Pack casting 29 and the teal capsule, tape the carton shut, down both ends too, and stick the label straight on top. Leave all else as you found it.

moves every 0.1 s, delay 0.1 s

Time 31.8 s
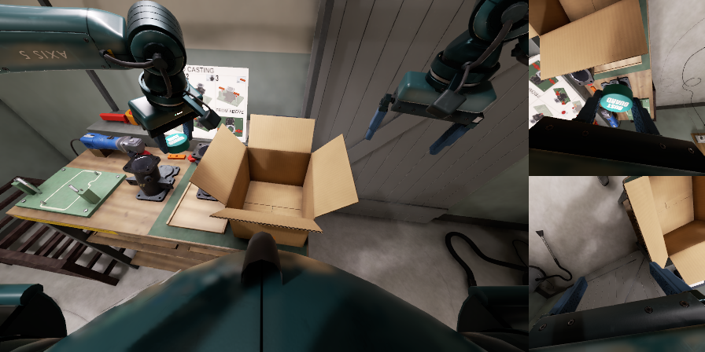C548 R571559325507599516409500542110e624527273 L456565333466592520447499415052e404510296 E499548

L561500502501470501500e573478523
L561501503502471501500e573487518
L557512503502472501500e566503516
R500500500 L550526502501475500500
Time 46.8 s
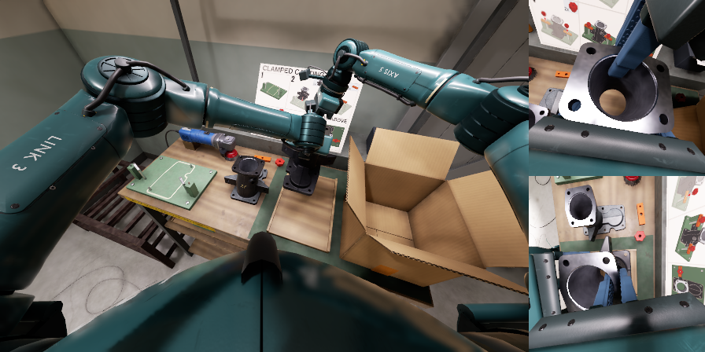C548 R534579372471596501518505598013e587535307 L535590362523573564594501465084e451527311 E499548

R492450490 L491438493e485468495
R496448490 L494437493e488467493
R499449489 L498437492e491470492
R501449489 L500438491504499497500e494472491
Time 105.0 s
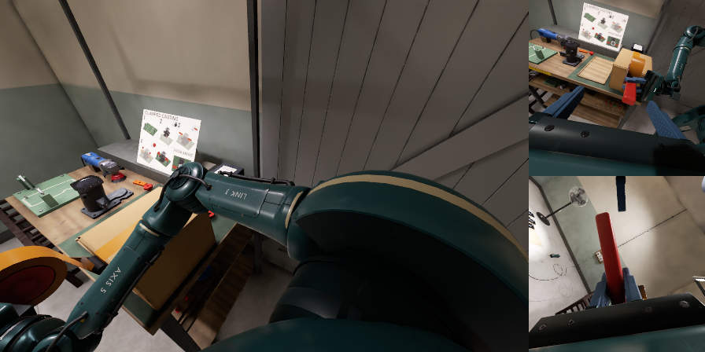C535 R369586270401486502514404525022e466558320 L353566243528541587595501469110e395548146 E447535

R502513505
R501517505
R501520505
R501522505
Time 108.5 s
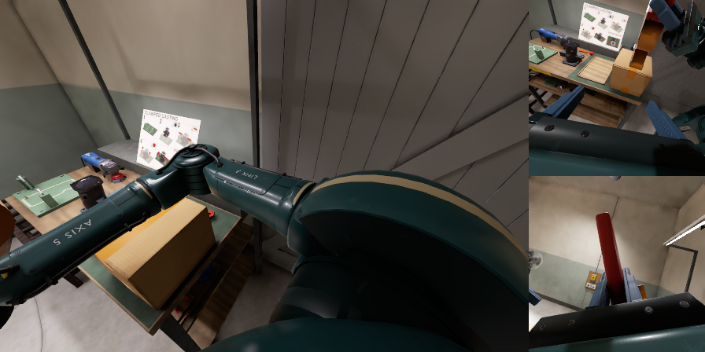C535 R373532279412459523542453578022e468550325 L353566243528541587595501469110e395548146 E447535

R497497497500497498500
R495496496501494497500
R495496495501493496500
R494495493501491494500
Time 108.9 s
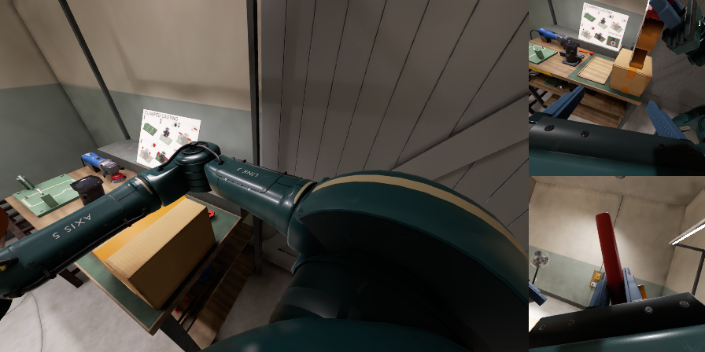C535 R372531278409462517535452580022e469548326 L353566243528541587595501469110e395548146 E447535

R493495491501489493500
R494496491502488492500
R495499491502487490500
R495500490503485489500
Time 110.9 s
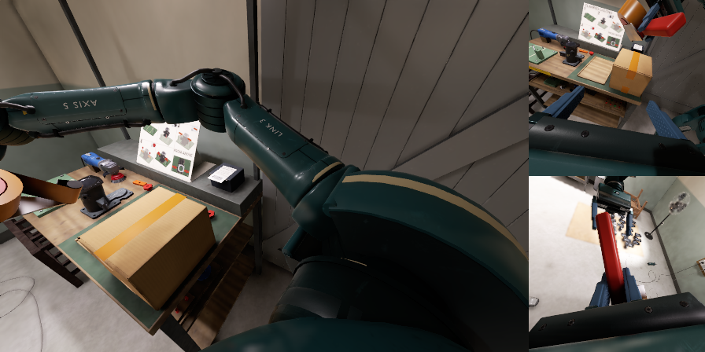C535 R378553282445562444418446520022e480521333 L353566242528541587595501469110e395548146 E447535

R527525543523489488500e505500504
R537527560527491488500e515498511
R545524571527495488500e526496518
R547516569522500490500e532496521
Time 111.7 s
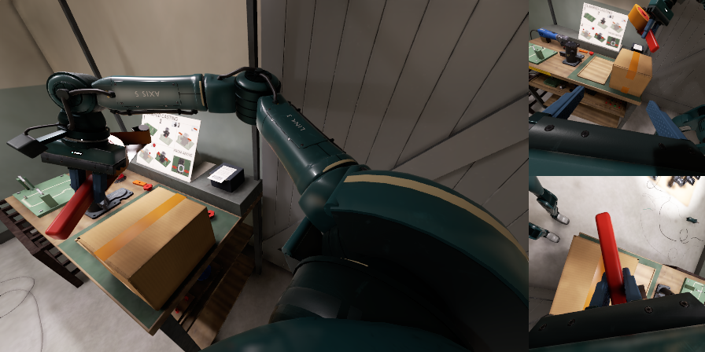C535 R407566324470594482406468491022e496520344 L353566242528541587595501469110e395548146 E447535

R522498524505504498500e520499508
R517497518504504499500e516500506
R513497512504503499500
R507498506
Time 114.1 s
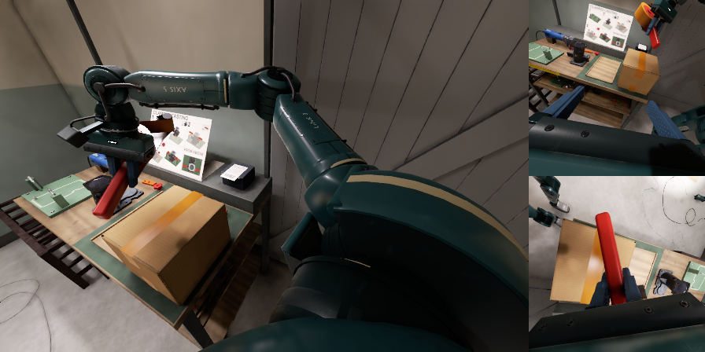C535 R417566335473596490404472496022e506520348 L353566242528541587595501469110e395548145 E447535

B529536492
B530537492
B531537492
B531538492
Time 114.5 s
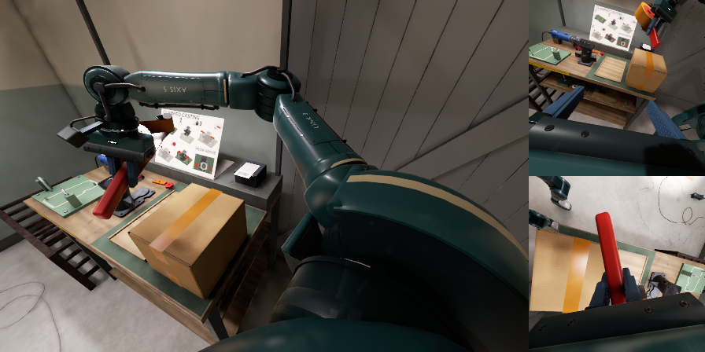C535 R417566335473596490404472496022e508520349 L353566242528541587595501469110e398548146 E447535

B531539492
B530538493
B529536493
B528533493
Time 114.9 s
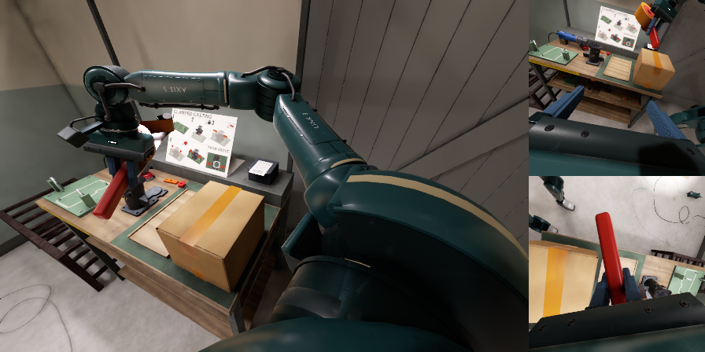C535 R417566335473596490404472496022e506520348 L353566243528541587595501469110e395548146 E447535

B526532493
B524529494
B521526495
B518522496
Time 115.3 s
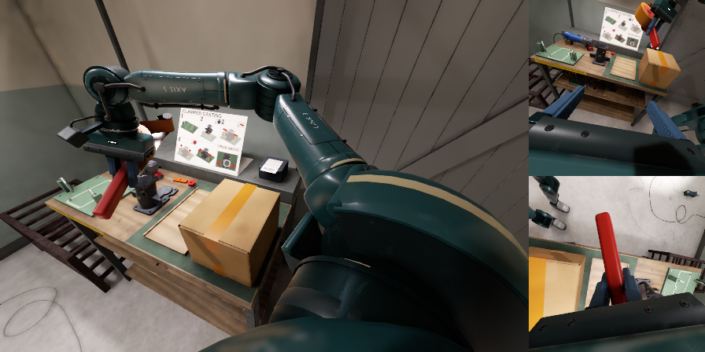C535 R417566335473596490404472496022e506520348 L353566243528541587595501469110e395548146 E447535

B514518496
B511513497
B507509498
B503504499
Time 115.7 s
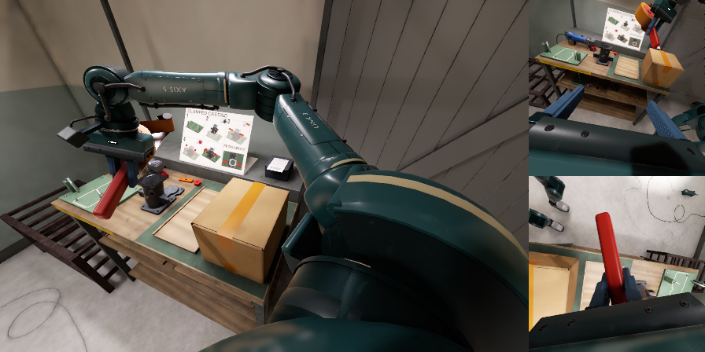C535 R417566335473596490404472496022e506520348 L353566243528541587595501469110e395548146 E447535

B502502500
B505502500
B510503499
B516505499
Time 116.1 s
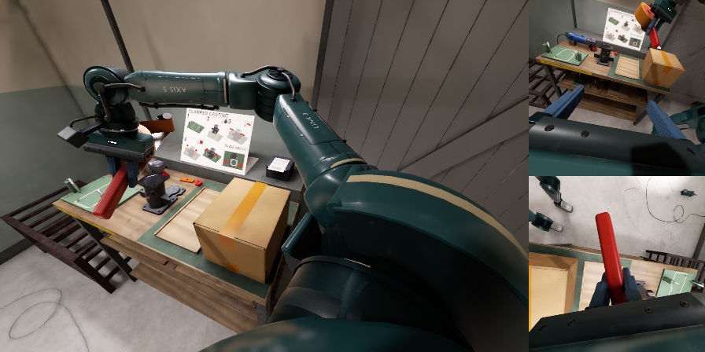C535 R417566335473596490404472496022e505521348 L353566243528541587595501469110e395548146 E447535

B520507499
B525509498
B529511498
B534512498
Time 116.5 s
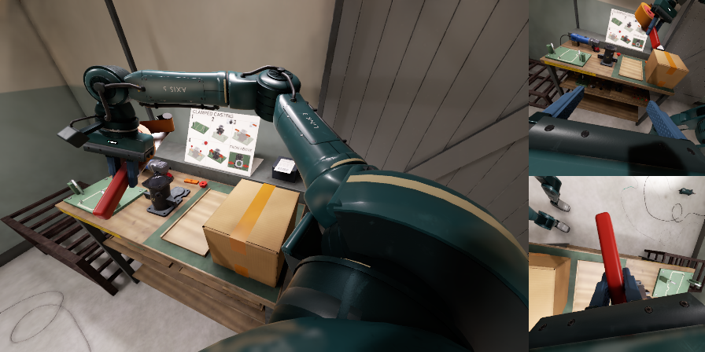C535 R417566335473596490404472496022e505520348 L353566242528541587595501469110e395548146 E447535

B538513498
B542515497
B546517497
B550518497
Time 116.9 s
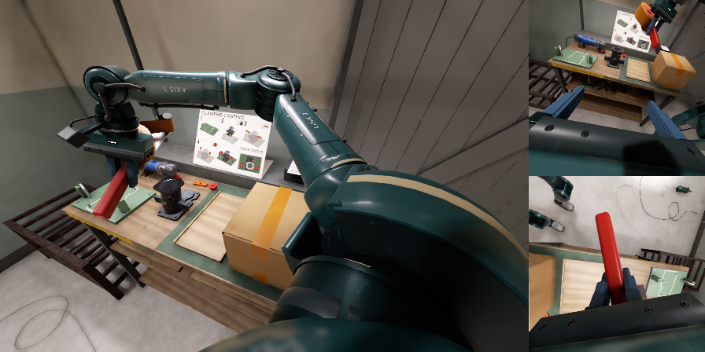C535 R417566335473596490404472496022e506520348 L353566242528541587595501469110e395548146 E447535

B553518497
B556519496
B559521496
B561522496
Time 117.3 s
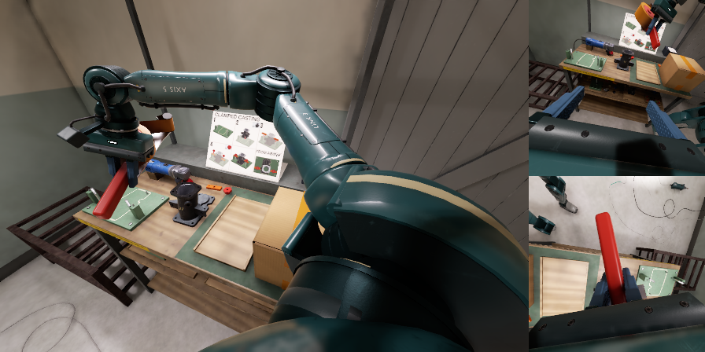C535 R417566335473596490404472496022e506520348 L353566242528541587595501469110e395548145 E447535

B563523496
B566523496
B568524496
B570524496
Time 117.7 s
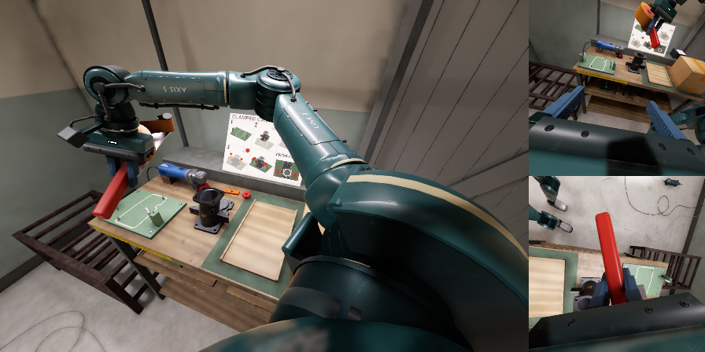C535 R417566335473596490404472496022e506520348 L353566242528541587595501469110e395548146 E447535

B571525496
B572525495
B572526495
B571525496
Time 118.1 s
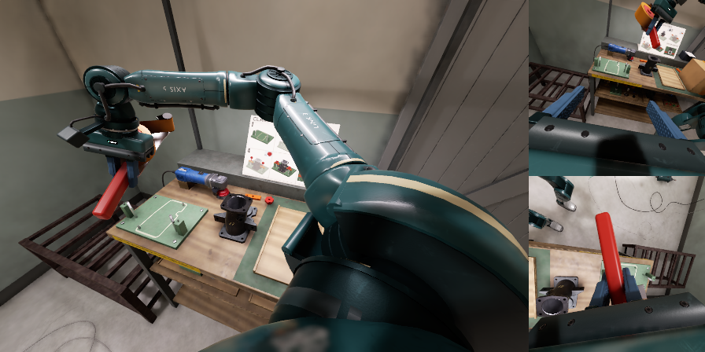C535 R417566335473596490404472496022e510520347 L353566242528541587595501469110e399548144 E447535

B572526496
B572525495
B570525495
B569524496
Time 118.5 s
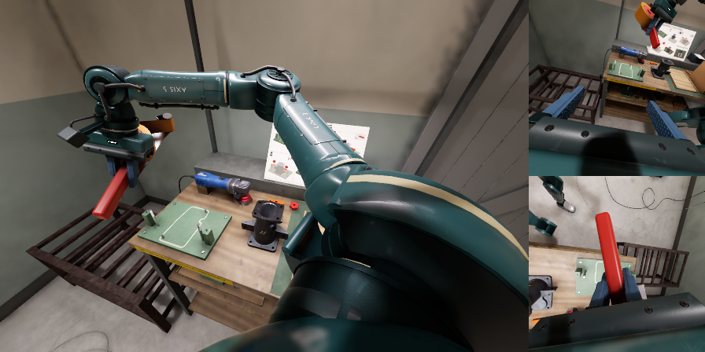C535 R417566335473596490404472496022e506520348 L353566242528541587595501469110e395548146 E447535

B567524496
B567523496
B564522496
B562522496
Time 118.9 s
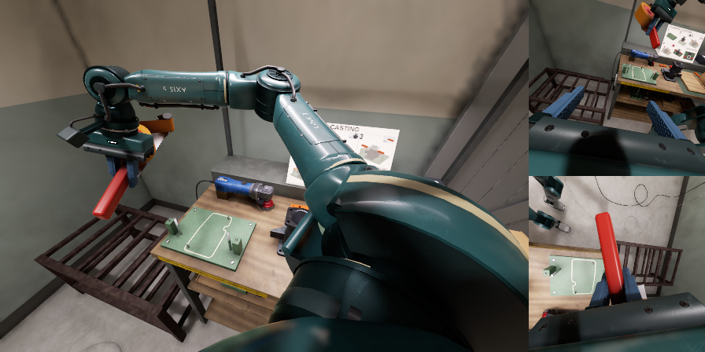C535 R417566335473596490404472496022e506520348 L353566243528541587595501469110e395548146 E447535

B558521496
B555520497
B552518497
B549517497
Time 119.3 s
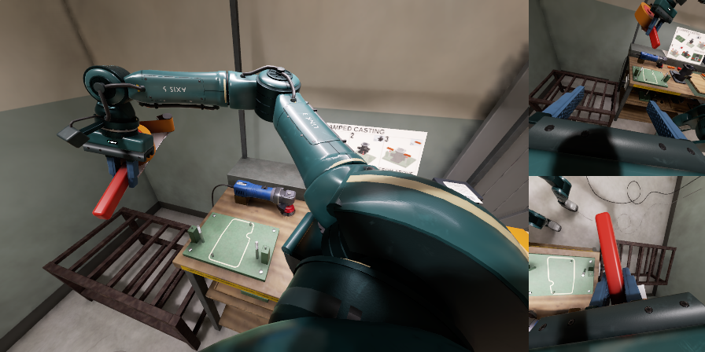C535 R417566335473596490404472496022e506520348 L353566243528541587595501469110e395548146 E447535

B545516497
B541515497
B537513498
B533511498
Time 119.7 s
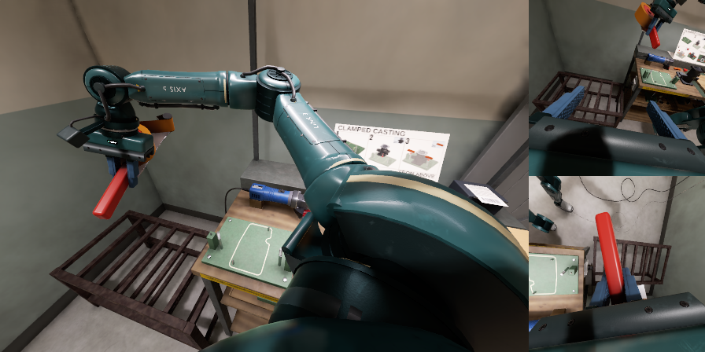C535 R417566335473596490404472496022e506520348 L353566243528541587595501469110e395548146 E447535

B528510498
B524509498
B519507499
B514505499
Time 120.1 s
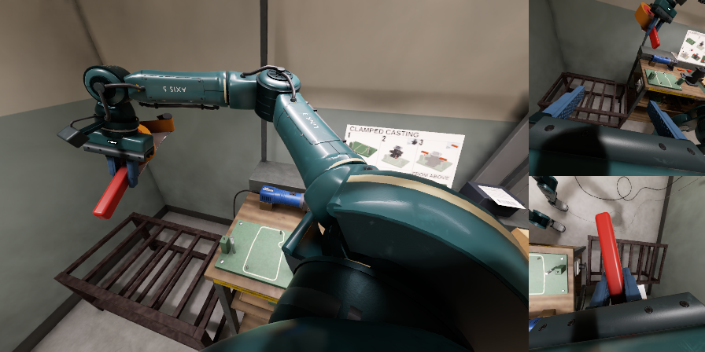C535 R417566335473596490404472496022e507520348 L353566242528541587595501469110e396548145 E447535

B510503499
hold
hold
hold
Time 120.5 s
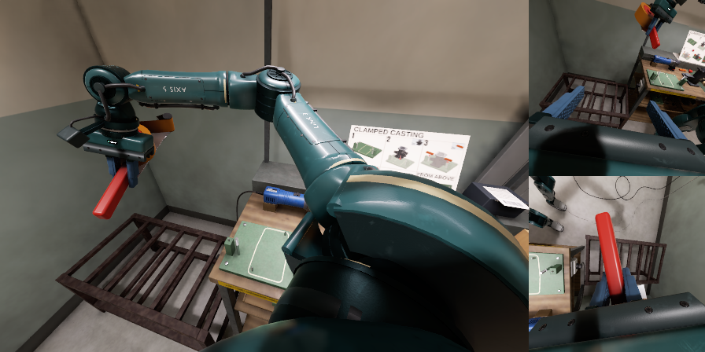C535 R417566335473596490404472496022e506520348 L353566242528541587595501469110e395548145 E447535

R501498500
hold
hold
hold
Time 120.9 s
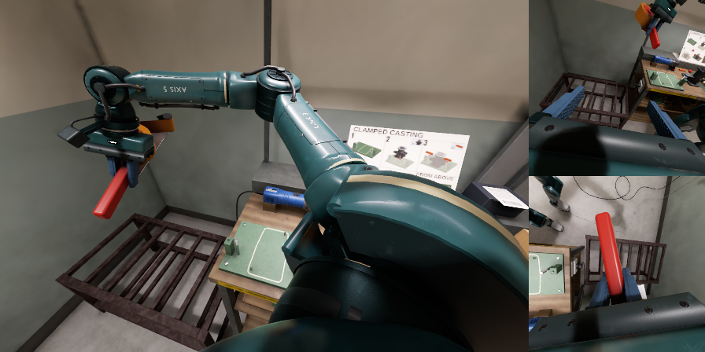C535 R417566335473596490404472496022e506520348 L353566242528541587595501469110e395548146 E447535

hold
B504497500
B512491499
B519487498
B518488498
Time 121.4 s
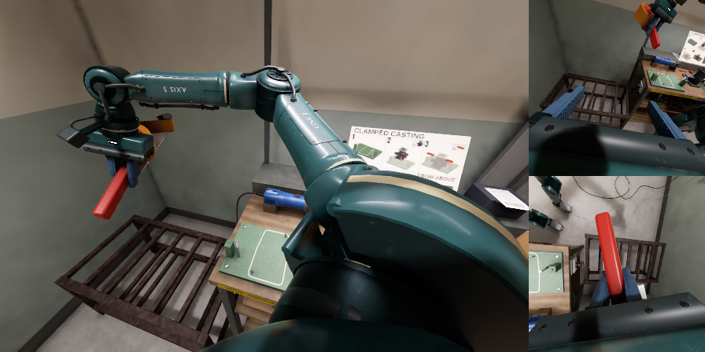C535 R417565335473596491404472496022e506521348 L353566243528541587595501469110e395548145 E447535

hold
hold
hold
hold
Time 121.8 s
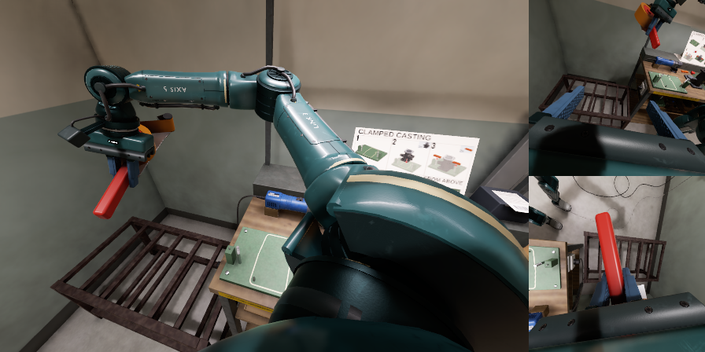C535 R417565335473596490404472496022e506521349 L353566243528541587595501469110e395548146 E447535

hold
hold
hold
R508496516501507502500
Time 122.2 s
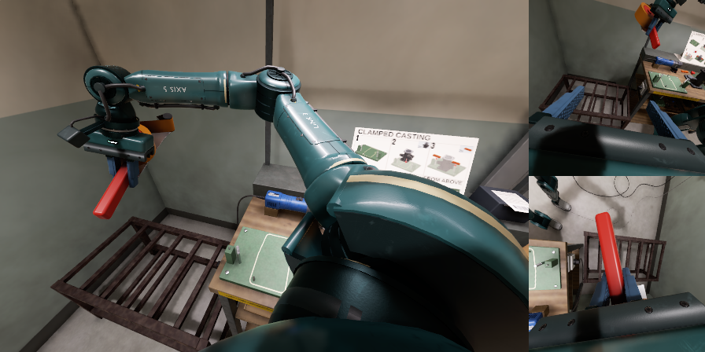C535 R417566335473596490404472496022e506521348 L353566243528541587595501469110e395548146 E447535

R516496536501514504500
R524496550501519505500
R529496553501520505500
R532496552501521505500
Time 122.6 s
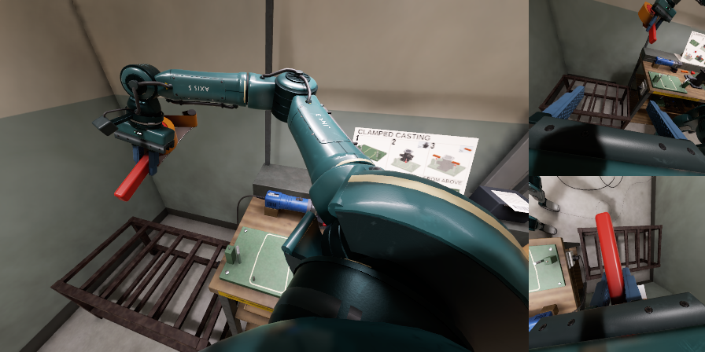C535 R424565350466594496407467516022e515522351 L353566242528541587595501469110e395548145 E447535

R535498551501522505500e541504504
R539500550501522505500
R541500547500522506500
R544502545500522506500
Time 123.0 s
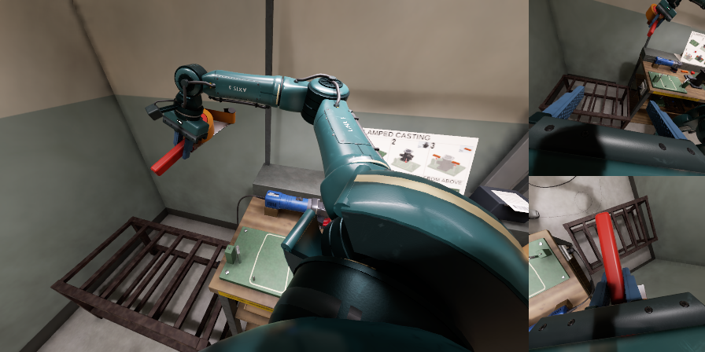C535 R442565375458590509422459548022e537526353 L353566242528541587595501469110e395548146 E447535

R545503541500521505500
R548504539500521504500
R550506537499522505500
R551507533499522505500
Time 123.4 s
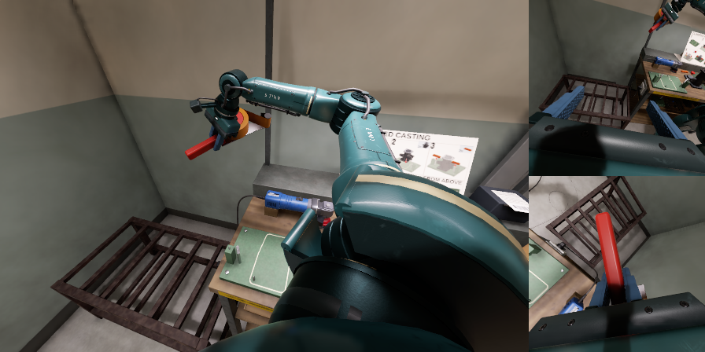C535 R462567391456587521445455570022e554533351 L353566242528541587595501469110e395548146 E447535

R554509531499522505500
R555510527499522505500
R557513524499522505500
R557514520499521505500
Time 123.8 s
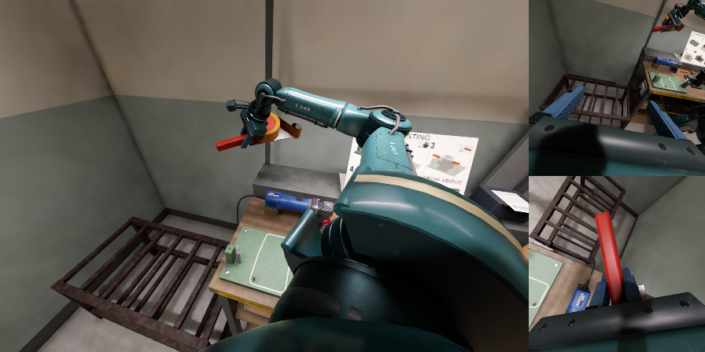C535 R482572402456584532471454584022e566540346 L353566242528541587595501469110e395548146 E447535

R558515517499521505500
R558516513498521505500e529520476
R558519511497521505500e526520476
R550526513494518505500e517517482
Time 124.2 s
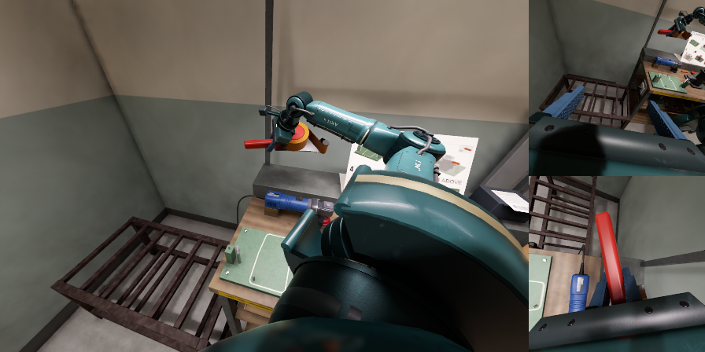C535 R507579409460582542503455589022e580548337 L353566242528541587595501469110e395548146 E447535

R540535516489514505500
R525544522484507505500
R514549525481502504500
R508545523483500502500
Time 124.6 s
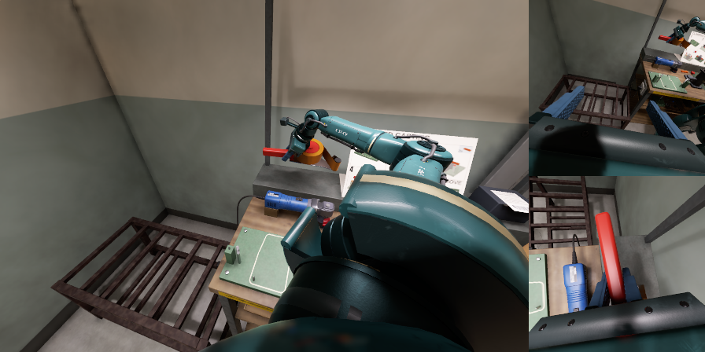C535 R521596417459585532521474594022e584552333 L353566242528541587595501469110e395548146 E447535

R507540520486501501500
R506538516489501501500
R504541512491500501500e452501526 Le500500501
R502540508494499500500e457514521
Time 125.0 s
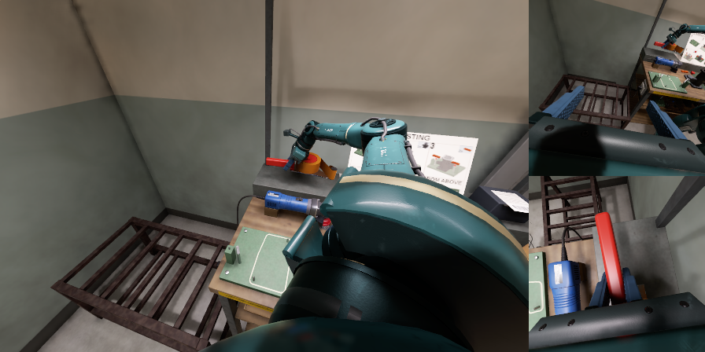C535 R524614425454588515523495597022e568544345 L353566243528541587595501469110e395548146 E447535

R500535504497500499500
R501527501
R501519500
R501513501
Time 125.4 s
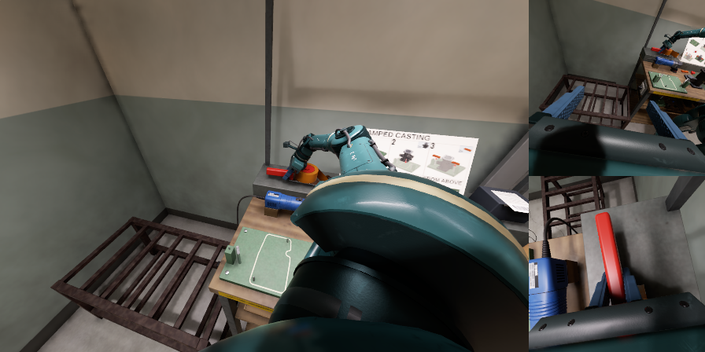C535 R524629427453588511523499597022e554551351 L353566242528541587595501469110e395548146 E447535

R501507501
hold
R501498500499500498500
hold
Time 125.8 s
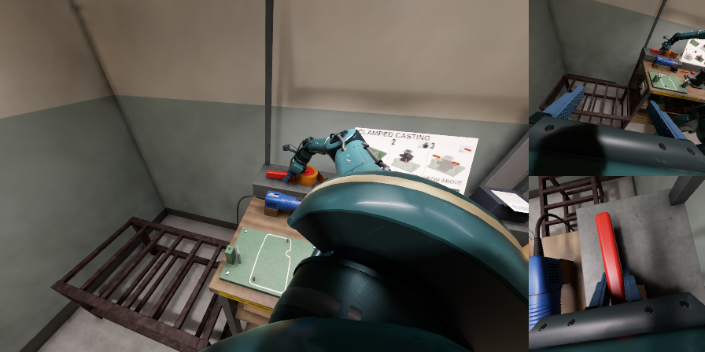C535 R524630427454588511523500597022e552553352 L353566242528541587595501469110e395548145 E447535

R500499500
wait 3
R501499500
hold
hold
R501500501
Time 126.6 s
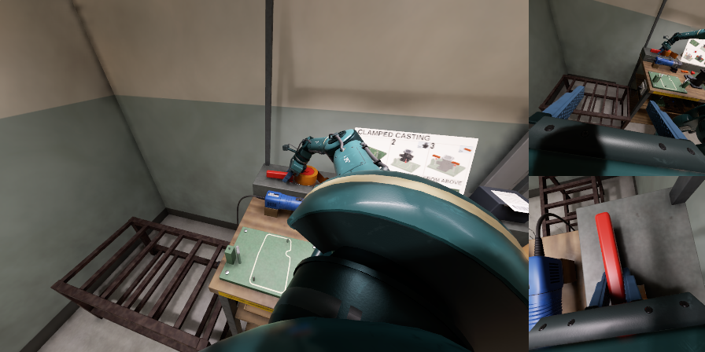C535 R524631427454588510522500597022e552553352 L353566242528541587595501469110e395548145 E447535

R501502501
hold
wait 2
R500499500
hold
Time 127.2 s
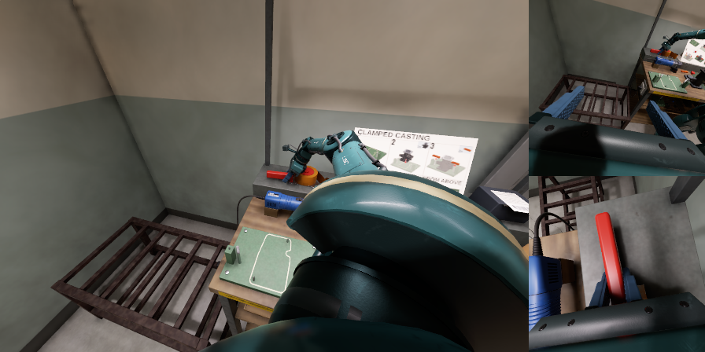C535 R524631427454588511522500597022e551554352 L353566242528541587595501469110e395548145 E447535

hold
hold
R500500500500500500523
hold
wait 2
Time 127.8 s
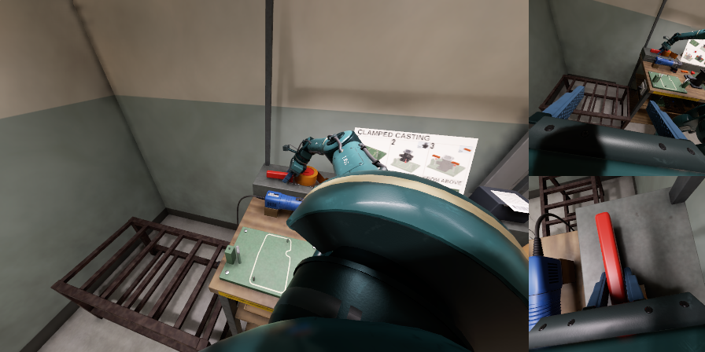C535 R524631427454588511523500597035e551554352 L353566243528541587595501469110e395548146 E447535

hold
hold
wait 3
R500495500
R500487500
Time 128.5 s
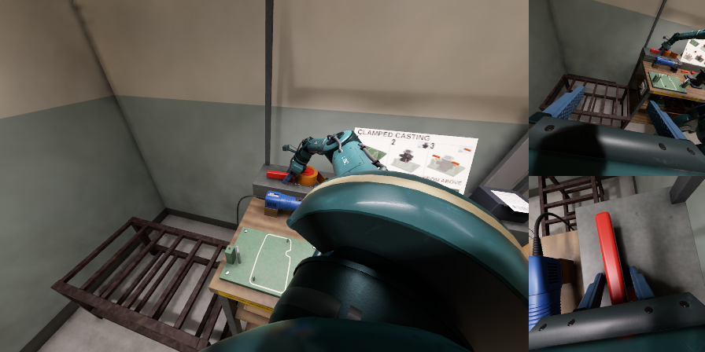C535 R524631427454588511522500597045e551553352 L353566243528541587595501469110e395548146 E447535

R500475497
R499464493
R496458484
R492456474
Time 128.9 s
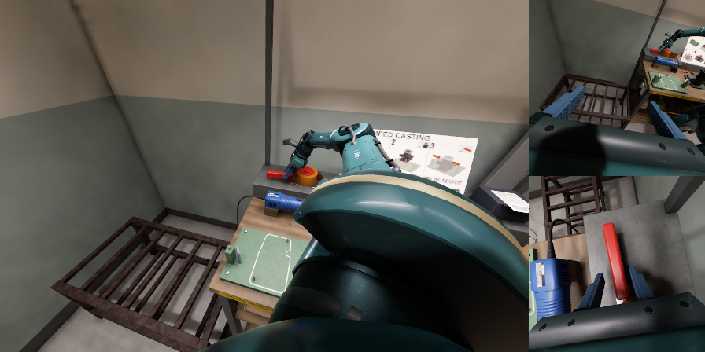C535 R524619425454588511523500597045e563545348 L353566243528541587595501469110e395548146 E447535

R489456465
R486457459
R479459460500500502500
R469461465500500505500
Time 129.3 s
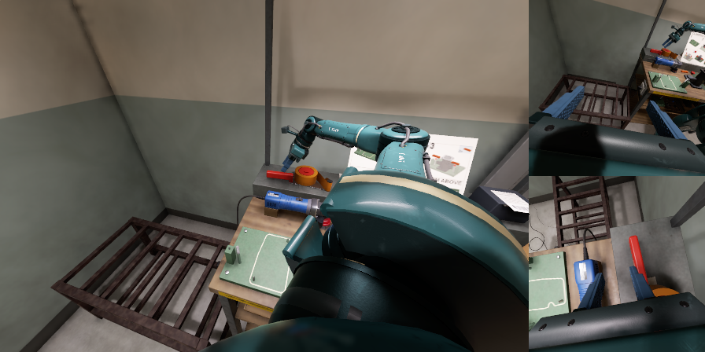C535 R519601410454588511523499597045e580548337 L353566243528541587595501469110e395548146 E447535

R457463475499499508500
R447467485499499510500
R442470494499499512500
R440472497500499512500
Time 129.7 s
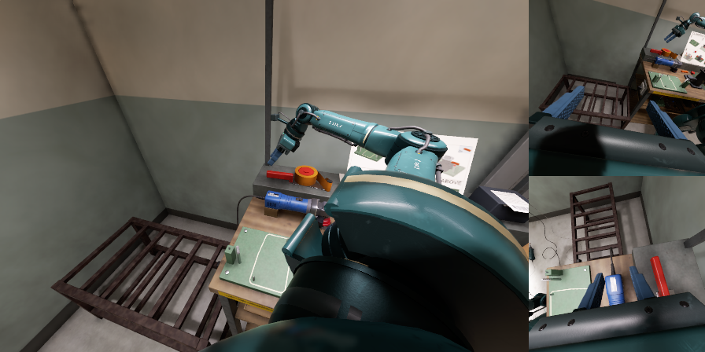C535 R500586401444582511522502597045e578546339 L353566243528541587595501469110e395548146 E447535

R440472496499499513500
R440472491498499514500
R442474487496500514500
R442473484495500515500
